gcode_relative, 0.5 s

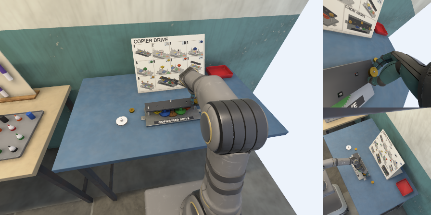R 504 -107 76, 0 2 -100, 53 -85 -2, 32, tips 13 17 104, 20 62 105, 6 62 105. Base. Head -9 47. Camera 18 146 574, 68 -11 -73, -16 -99 0

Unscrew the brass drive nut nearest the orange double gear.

G91 G1 X0.3 Y-0.7 Z-0.6 A-0.3 B-0.1 C-57.6 S32.6
